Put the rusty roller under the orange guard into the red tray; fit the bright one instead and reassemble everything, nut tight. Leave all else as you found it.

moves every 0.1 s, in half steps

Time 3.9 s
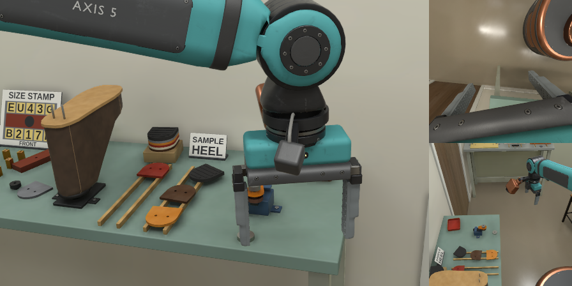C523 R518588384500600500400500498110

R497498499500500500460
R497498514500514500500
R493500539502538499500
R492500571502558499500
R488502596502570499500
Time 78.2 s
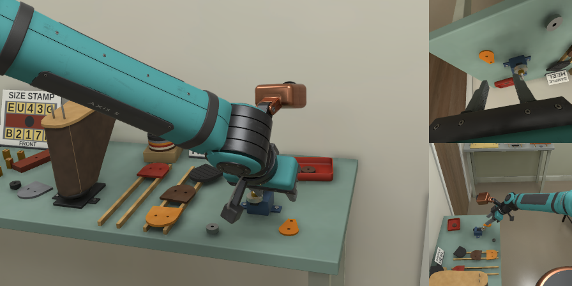C523 R521615457528573563409500541050

R530548489
R513534495
R503516497
hold
hold
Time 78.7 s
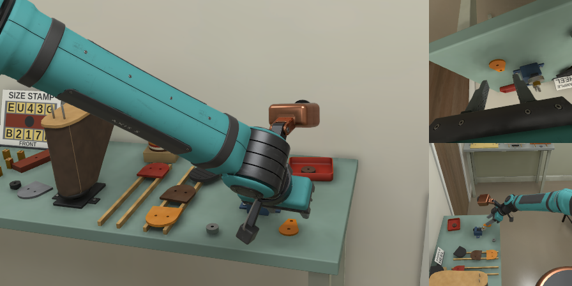C523 R525622456528572563409500541050

hold
R497512499
R497526499
R499534498
R499532498
R499522498
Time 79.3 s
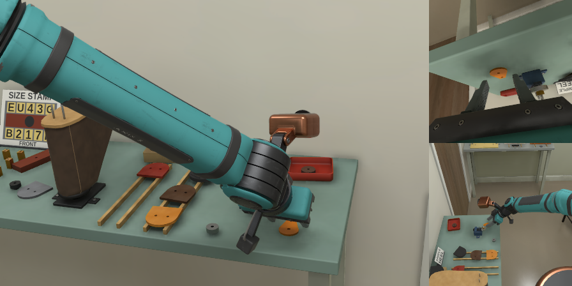C523 R525627456528572563409500541050

R499514498
R499508498
hold
hold
R497498499
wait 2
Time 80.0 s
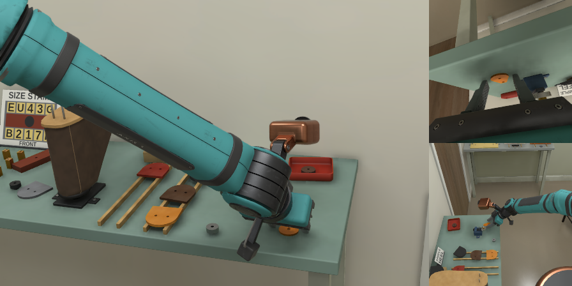C523 R525630455528572563409500541050

R497498499500500500460
R497498499500500500460
R497498499500500500460
R499498498500500500490
R499498498500500500490
R499498498500500500490
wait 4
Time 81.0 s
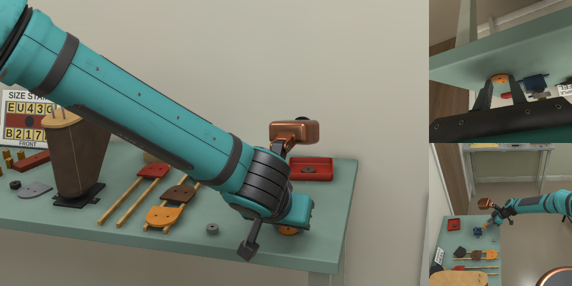C523 R525630455528572563409500541033

R497482499
R497464499
R492440503
R486424509
R471412521
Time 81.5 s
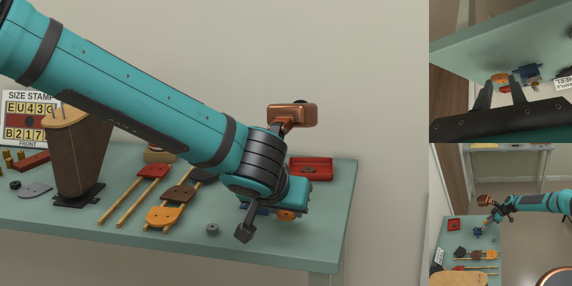C523 R525622456528572563409500541033

R457412535
R444424544
R441444547
R447470541
R459492532
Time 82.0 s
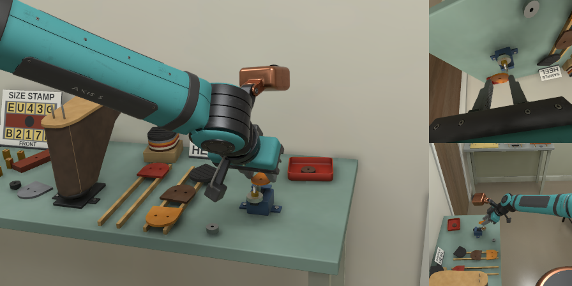C523 R514608465529573563409500541033

R475502518
hold
hold
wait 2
R499506498
R499514498
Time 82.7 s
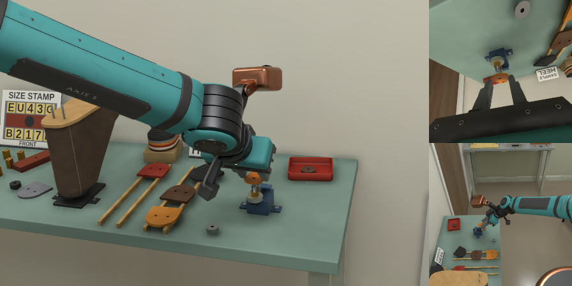C523 R511609467528572563409500541033

R499518498
R499516498
R499510498
R497508499
hold
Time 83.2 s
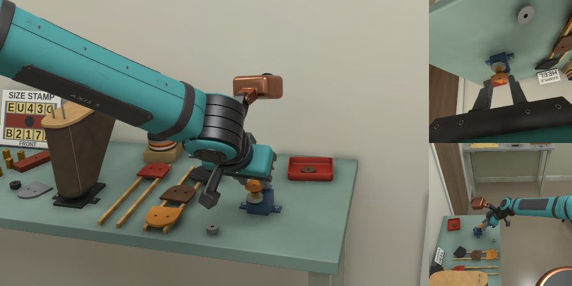C523 R512613467528572563409500541033

hold
hold
hold
R499502498
R499508498
R499510498
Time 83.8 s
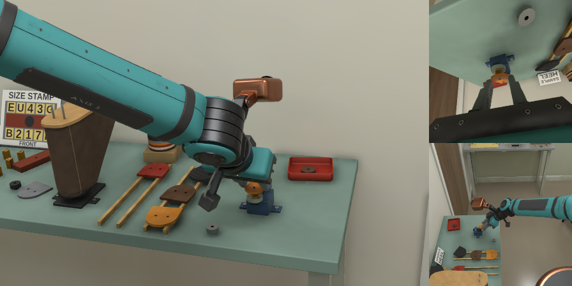C523 R512614467528572563409500541033

R499510498
hold
hold
hold
hold
R497498499500500500513
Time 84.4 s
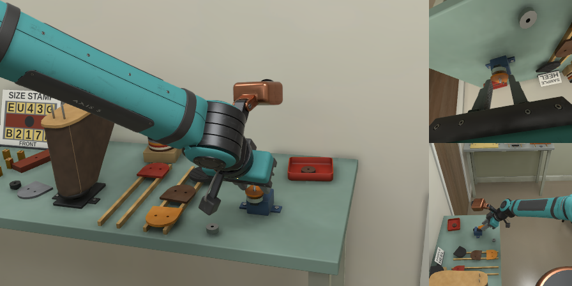C523 R512616467528572563409500541034

hold
hold
hold
R499496496
R495492491495500498500
R492486484487500498500
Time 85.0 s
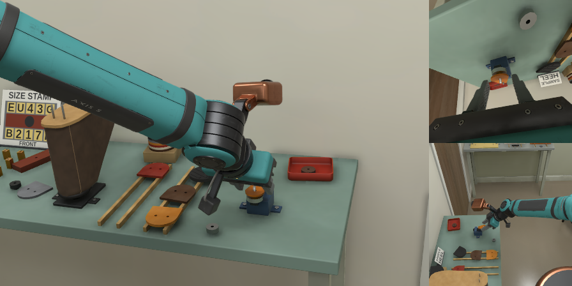C523 R511616467529573562409501541047

R484486480476500498500
R479488478468500499500
R471496479462498501500
R466498478460498502500
R459502476461496504500
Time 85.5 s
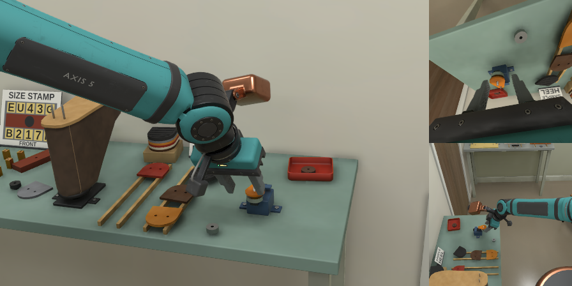C523 R506614462528586543408510539047

R453504477462496507500
R451508477465496510500
R450512480466496512500
R455516480467494514500
R455518482468494516500
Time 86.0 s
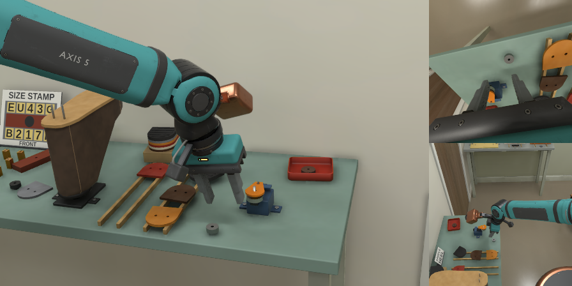C523 R496617458519596521406512533047

R462520484469494520500
R467520486472492523500
R475522490475492524500
R482520492477492525500
R489514493
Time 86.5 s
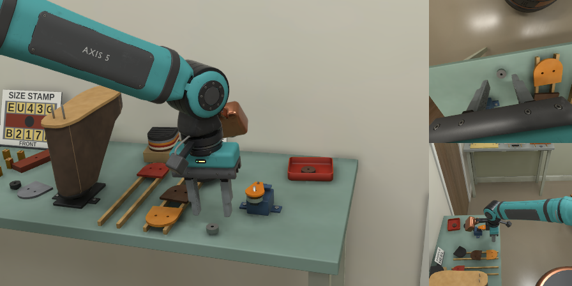C523 R491622456505600504404503526047

R494504496491498510500
hold
hold
hold
R497514499502500499491
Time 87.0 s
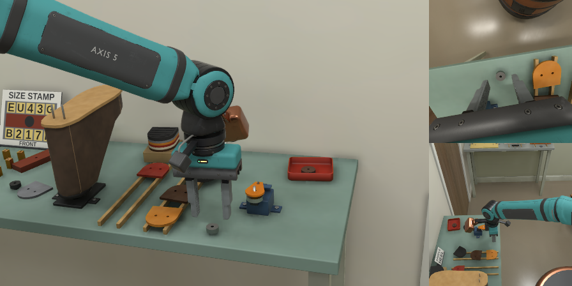C523 R491623456500600500403500526047

R497528499
R497536499
R499532498
R499522498
R499516498
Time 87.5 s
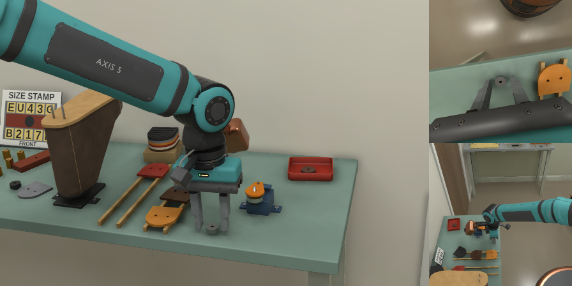C523 R491629456500600500403500526038

hold
hold
hold
hold
R497498499500500500463
hold
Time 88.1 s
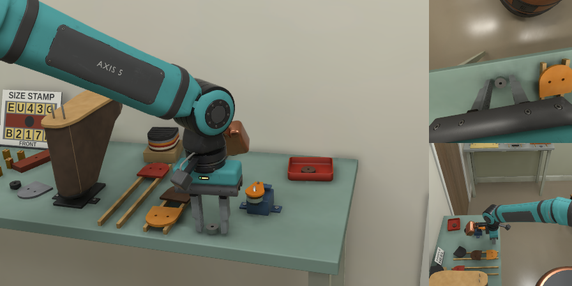C523 R490630456500600500403500526025

hold
hold
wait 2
R499484498500488500500
R500468500500472500500
R505454502500440500500
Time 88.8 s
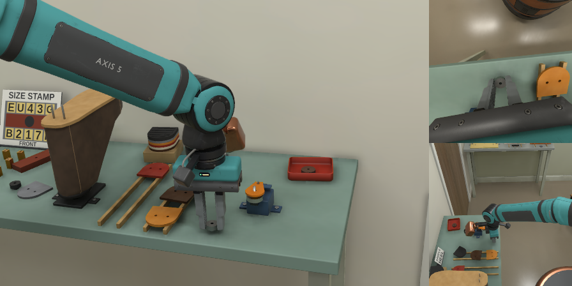C523 R491628456500600500401500517022

R510448505500412500500
R522444509500392500500
R533442514500386500500
R545440520500384500500
R554444525500384500500
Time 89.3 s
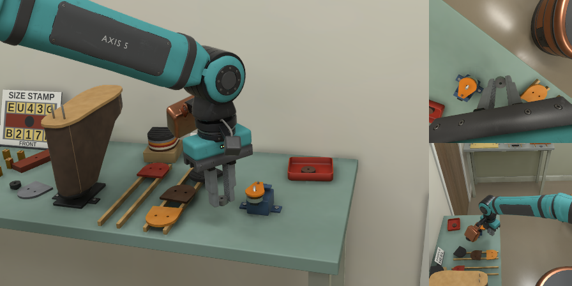C523 R496617458500600500413501450022

R558450526500382500500
R556458526498382501500
R553468523498382501500
R546478521500384500500
R535488515500384500500
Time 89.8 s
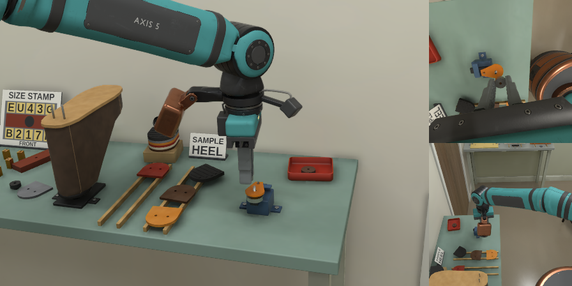C523 R508609464500600500489500401022

R523498511500390500500
R512500504499420498500
hold
hold
hold
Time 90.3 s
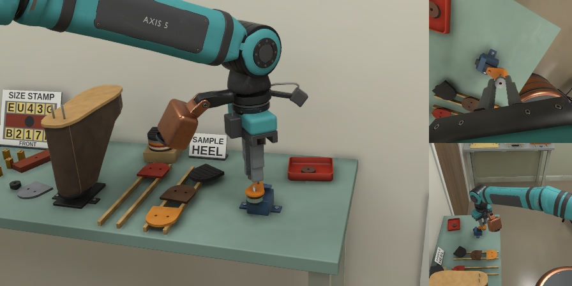C523 R511610465500600500532500405022

hold
R497508499
R497516499
R497520499
R499516498
R499510498
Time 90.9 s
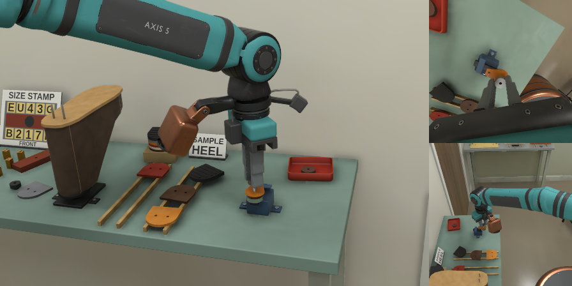C523 R511613465500600500532500405022

R499508498
hold
hold
hold
hold
R497500499
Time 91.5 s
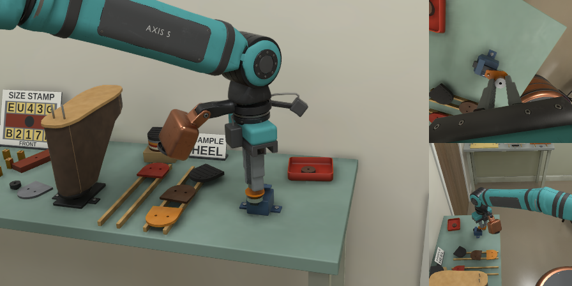C523 R511614465500600500532500405022

R497504499
hold
hold
R499502498500544500500
R499502498500590500500
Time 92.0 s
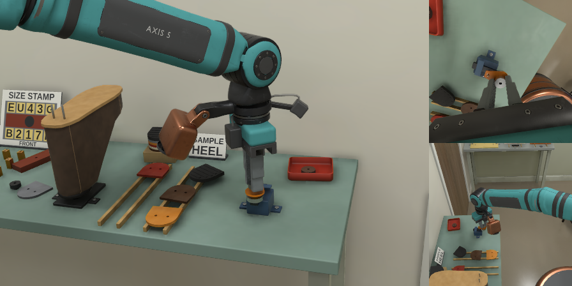C523 R511614465500600500521500402022

R499502498500628500500
R497502499500640500500
R497502499500642500500
R497502499500642500500
R497502499500642500500
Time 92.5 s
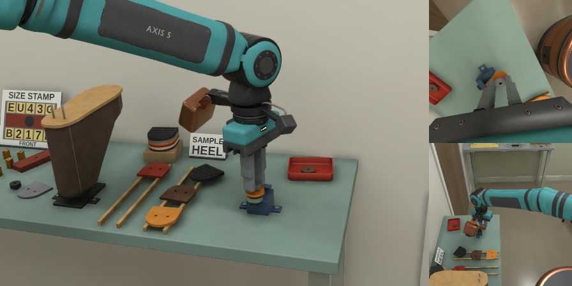C523 R511614465500600500430500429022

R497502499500642500500
R497500499502644499500
R497500499502644499500
R499500498500644500500
R497500499500642500500
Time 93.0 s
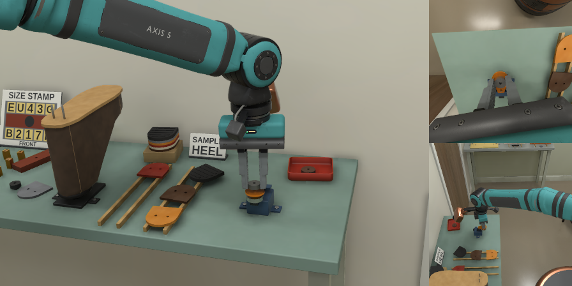C523 R511615465500600500403500524022

R497500499500642500500
R497500499500642500500
R497500499500642500500
R497500499500642500500
R497500499500644500500
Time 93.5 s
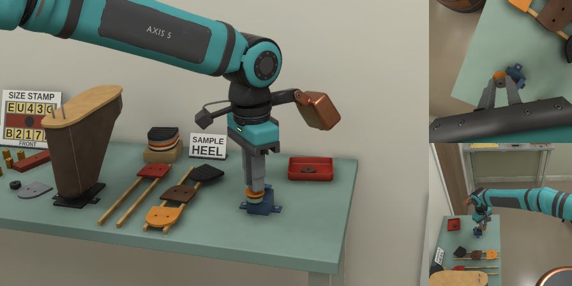C523 R511615465500600500470500595022

R497500499500644500500
R497500499500644500500
R497500499500642500500
R497500499500642500500
R497500499500642500500
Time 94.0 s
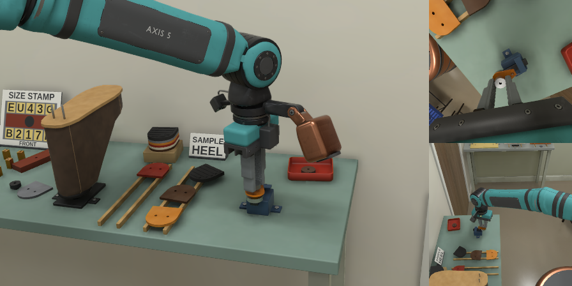C523 R511615465500600500566500575022

R497500499500642500500
R497500499500642500500
R497500499500642500500
R497500499500644500500
R497500499500644500500
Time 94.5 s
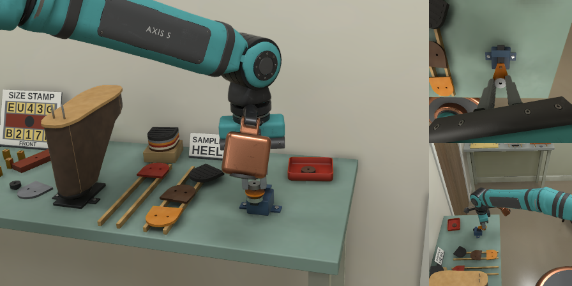C523 R511615465500600500600500492022

R497500499500636500500
R497500499500596500500
R497500499500552500500
hold
hold
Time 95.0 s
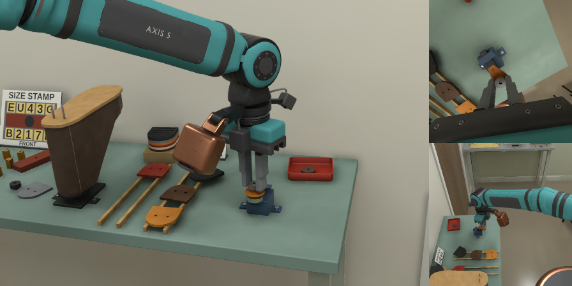C523 R511615465500600500576500435022

hold
hold
R497500499500502500510
hold
hold
R499496498
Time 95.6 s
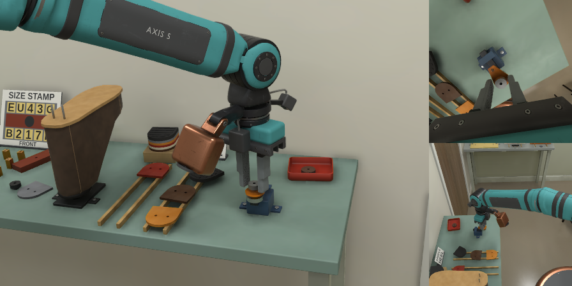C523 R510615466500600500575500434032

R499496498500474500500
R499496498500430500500
R499498498500390500500
R499498498500368500500
R497498499502362499500
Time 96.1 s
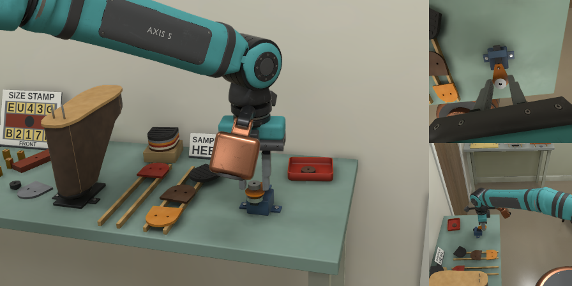C523 R511615465500600500598500479032

R497496499502358499500
R497496499502358499500
R499496498499358498500
R499498498499358498500
R499498498499358498500
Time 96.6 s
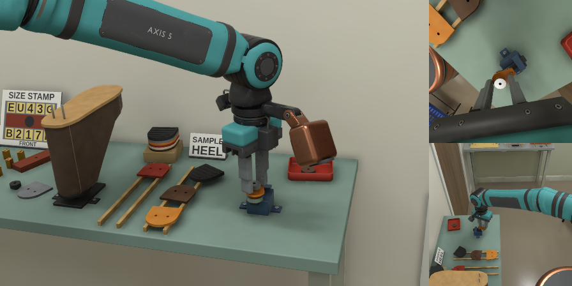C523 R511615466500600500561500579032

R497496499502360499500
R497496499502360499500
R497496499502360499500
R499498498502358499500
R499498498502358499500
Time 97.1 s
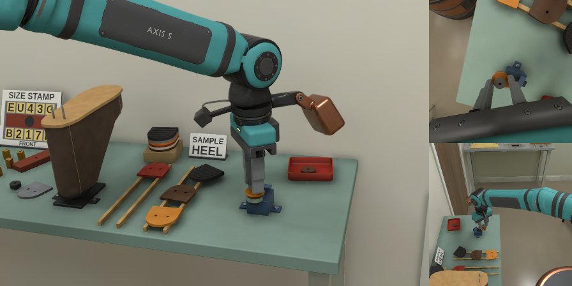C523 R511615466500600500463500593032

R499498498502358499500
R497496497502360499500
R497496497502360499500
R499496498500360500500
R499498498500358500500
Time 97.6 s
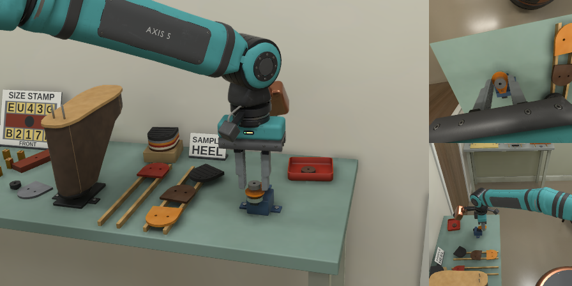C523 R511615465500600500401500517032

R499498498500358500500
R497498499500358500500
R499496498500358500500
R499496498500358500500
R499496498500360500500
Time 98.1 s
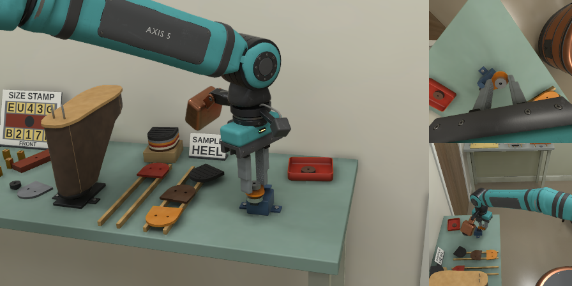C523 R511615465500600500428500431032

R497498499500360500500
R497498499500360500500
R497498499500358500500
R499496498500382500500
R499496498500426500500
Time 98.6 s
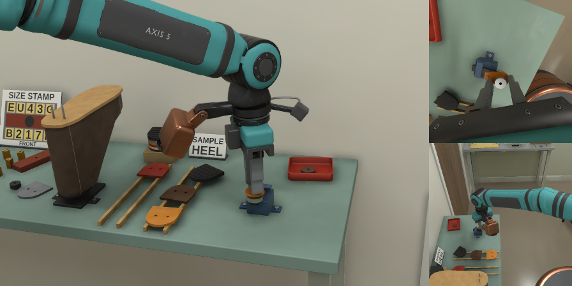C523 R511615465500600501525501403032

hold
hold
hold
hold
R497498499500500500469
hold
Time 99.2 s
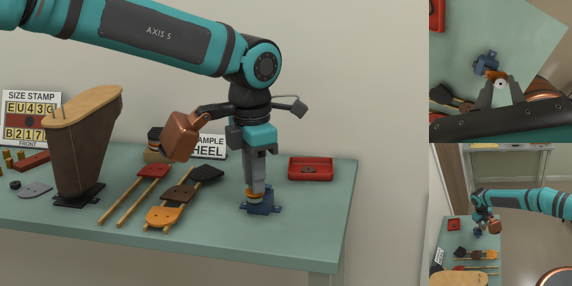C523 R511615465500600501533501405030

hold
hold
R497498499500508500500
R497498499500546500500
R497498499500590500500
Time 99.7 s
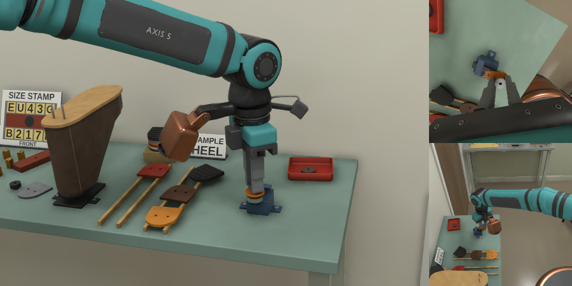C523 R511615465500600501531500405022

R497498499500624500500
R497498499500638500500
R497498499501642502500
R497498499501642502500
R497498499501642502500
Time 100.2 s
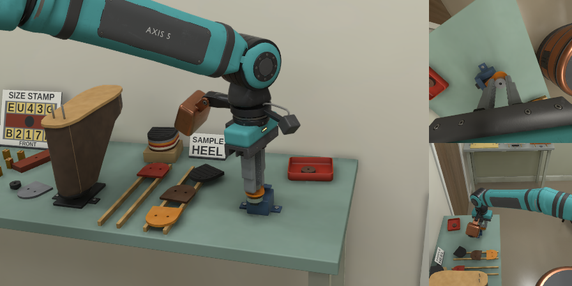C523 R511615465500600500437500423022

R497498499501642502500
R497498499501642502500
R497498499501642502500
R497498499500640500500
R497496499500640500500
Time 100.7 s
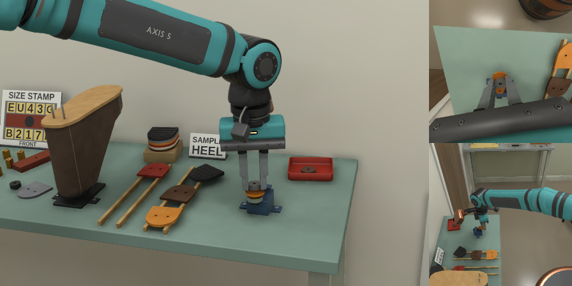C523 R511615465500600500401500514021

R497496499500642500500
R497496499500642500500
R497496499500642500500
R497496499500642500500
R497496499500642500500
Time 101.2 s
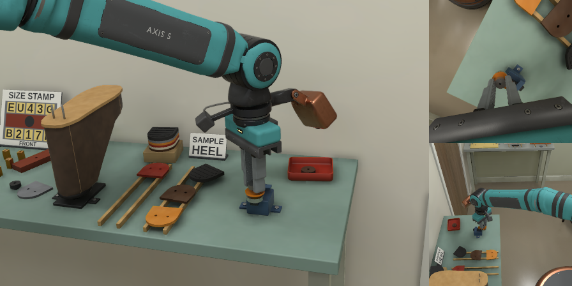C523 R511615465500600500461500592021

R497496499500642500500
R497496499500640500500
R497496499500640500500
R497496499500640500500
R497496499500642500500
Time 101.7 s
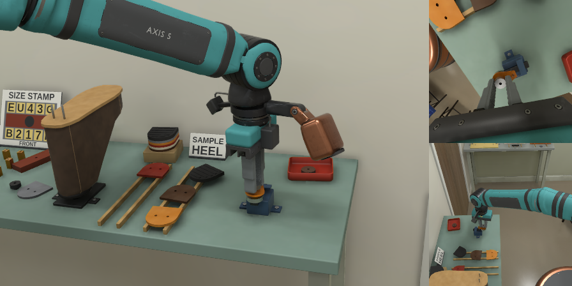C523 R511615465500600500559500581021

R497496499500642500500
R497496499500642500500
R497496499500642500500
R499496498500642500500
R499496498500642500500
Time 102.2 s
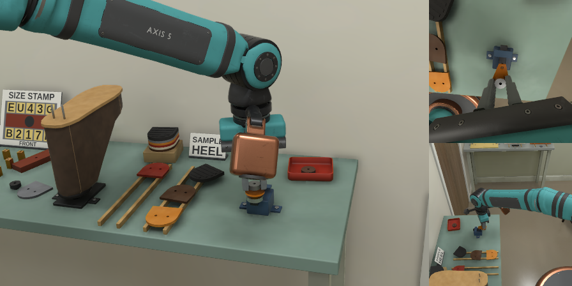C523 R511615465500600500600500491021

R497496499500634500500
R497496499500596500500
hold
hold
hold
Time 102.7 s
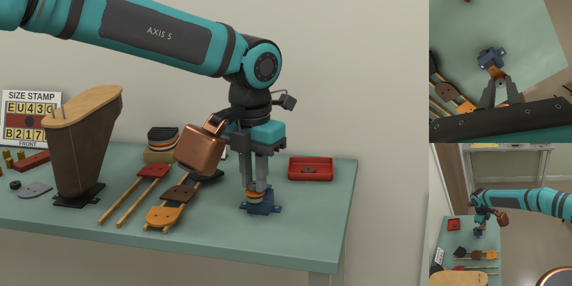C523 R511615465500600500576500434021

hold
R497496499500500500510
hold
hold
hold
R499498498500492500500
